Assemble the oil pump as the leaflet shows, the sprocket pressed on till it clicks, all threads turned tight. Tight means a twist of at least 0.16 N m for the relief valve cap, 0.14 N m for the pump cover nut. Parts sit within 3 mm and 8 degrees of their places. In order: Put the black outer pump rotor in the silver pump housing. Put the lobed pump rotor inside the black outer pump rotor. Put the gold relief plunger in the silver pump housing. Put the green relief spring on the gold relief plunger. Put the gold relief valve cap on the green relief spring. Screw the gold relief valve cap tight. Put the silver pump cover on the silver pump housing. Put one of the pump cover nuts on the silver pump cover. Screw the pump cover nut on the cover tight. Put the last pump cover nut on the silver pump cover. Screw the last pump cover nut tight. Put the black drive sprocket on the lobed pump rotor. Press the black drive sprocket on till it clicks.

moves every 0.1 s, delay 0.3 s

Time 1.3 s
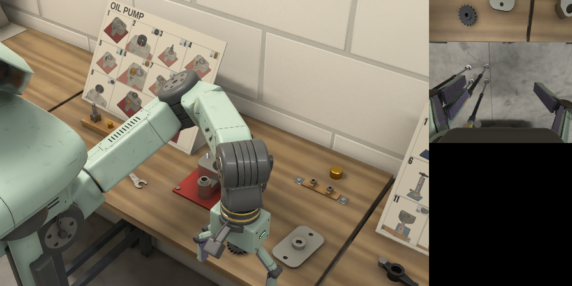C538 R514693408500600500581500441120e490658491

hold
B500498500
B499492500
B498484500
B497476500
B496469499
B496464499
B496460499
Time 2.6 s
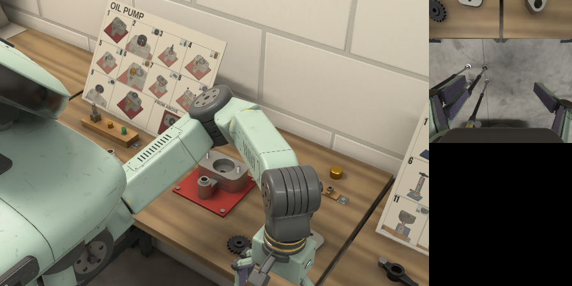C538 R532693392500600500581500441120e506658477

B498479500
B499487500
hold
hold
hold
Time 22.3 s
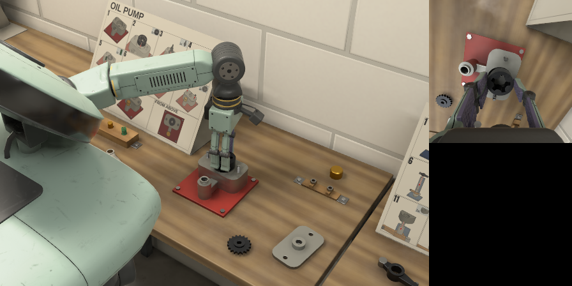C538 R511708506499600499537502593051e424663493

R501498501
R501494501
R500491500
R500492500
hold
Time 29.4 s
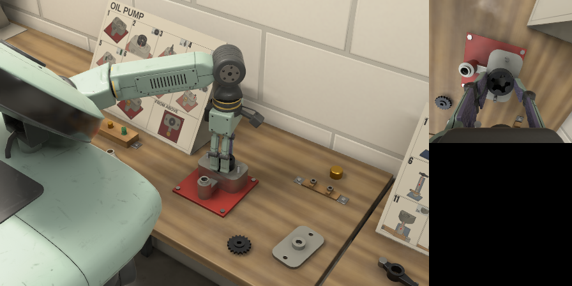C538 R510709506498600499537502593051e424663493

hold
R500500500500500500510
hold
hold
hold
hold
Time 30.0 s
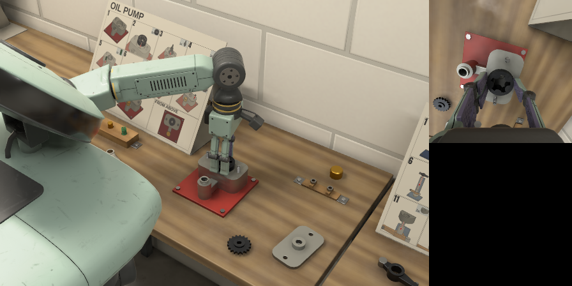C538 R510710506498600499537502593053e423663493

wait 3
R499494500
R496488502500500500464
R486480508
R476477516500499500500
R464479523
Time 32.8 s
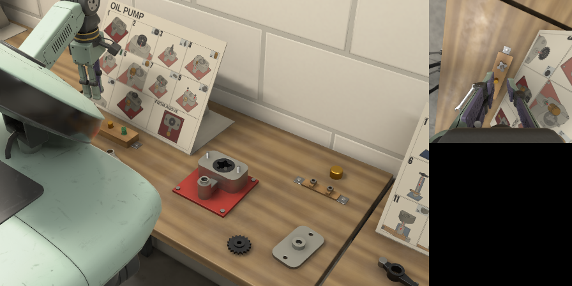C538 R426697561500600499528500596025e400663480

R500502500
hold
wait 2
R500506500
R499513500
R499519500500499500500
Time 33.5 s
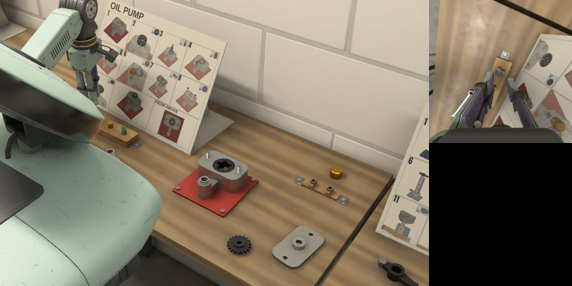C538 R424701563500600500528500596025e399666480

R500520500
R501517500
R500513500
R500507501
hold
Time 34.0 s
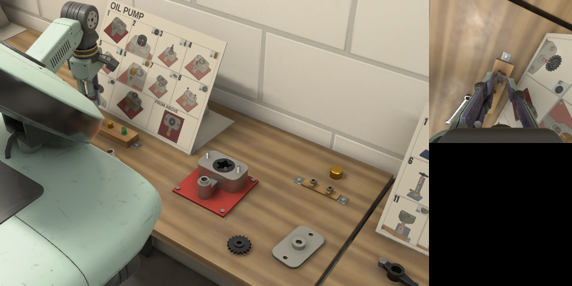C538 R424709563500600500527500596025e397669479

hold
R500499500500500500475
hold
hold
hold
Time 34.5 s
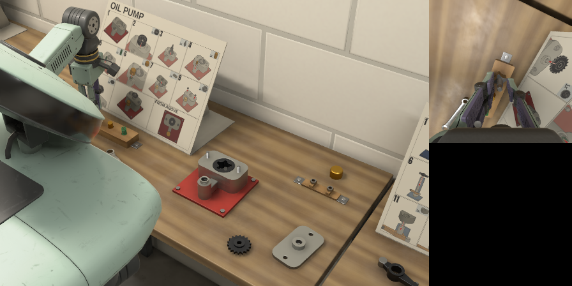C538 R424712563500600500527500596025e396671479

hold
hold
hold
hold
hold
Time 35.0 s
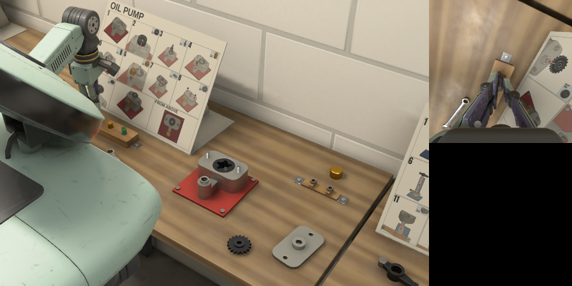C538 R424711563500600500527500596010e396671479

hold
R500490499
R501479499
R506470496500498500500
R514469491500496500500
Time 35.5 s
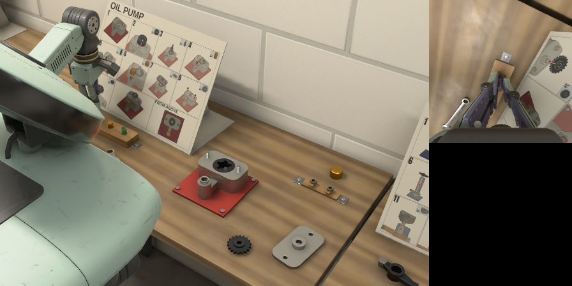C538 R424711563500600500527500596009e396671479

R528473482500491500500
R540479474500487500500
R547486470500485500500
R549491469499484499500
R549494468499484499500
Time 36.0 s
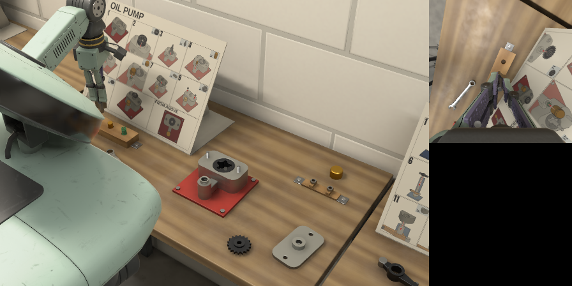C538 R432698558500600501519500598009e398664479

R550494468499483499500
R549493468500483500500
R548493469500484500500
R550493468500484499500
R549494469499484499500
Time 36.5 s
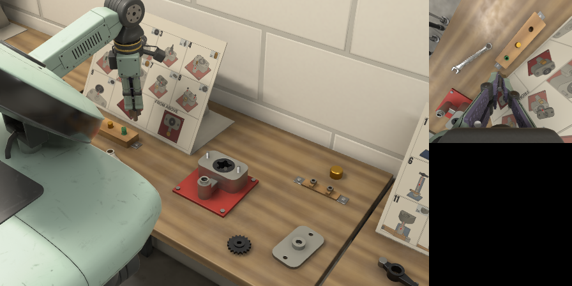C538 R457693541500600501490499600009e399659477

R550494468499484499500
R551493468499484499500
R549494469500484499500e523491510
R549497469500484500500e526496514
R547503470500484500500e527499515
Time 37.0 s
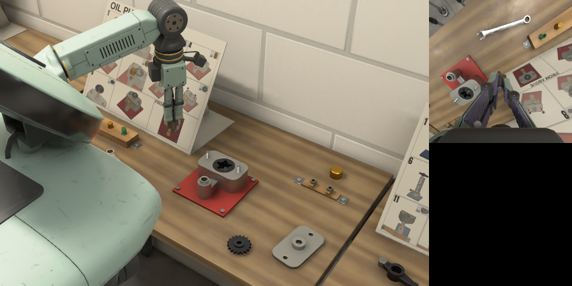C538 R482690525499600500463499593009e406652479

R545508471500485499500e527506518
R534516478500488499500e519511515
R523521485499492499500e513510511
R510519494e505507505
R503514498500499500500e500505503
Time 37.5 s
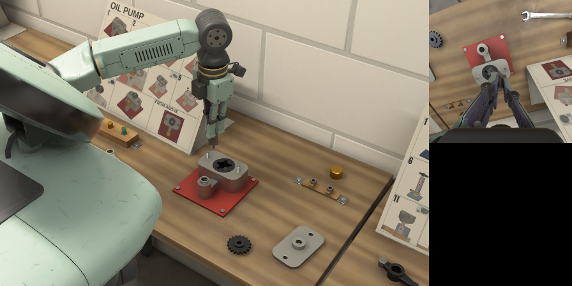C538 R505691509500600501439499579009e419649485

R500507500
R500502500
hold
hold
R500504500500498500500
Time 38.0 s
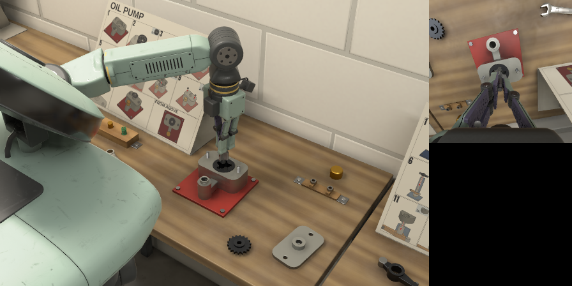C538 R510698506500600500435500576009e423653488

R500509500500497499500
R500512501
R499512501500499500500
R500510500
R500508500
R500509500
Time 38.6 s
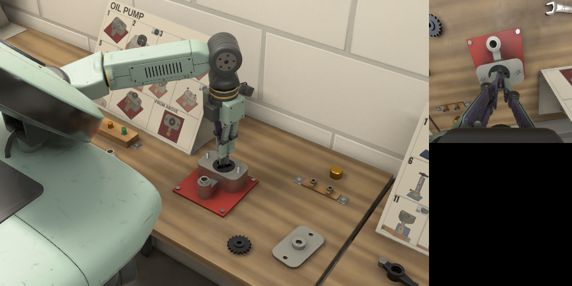C538 R510702506500600500433500574009e422654489

R500511500
R500511500
R500509500
hold
hold
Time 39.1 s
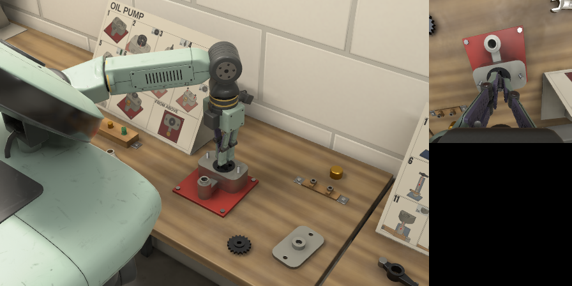C538 R510708506500600500433500574009e421656489

hold
R500500500500500500512
hold
hold
hold
hold
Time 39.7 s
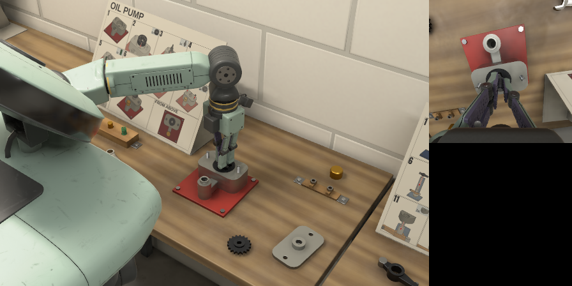C538 R509709506500600500433500574010e421657490

hold
R500484500
R500469500
R497466502
R491475505500500500505
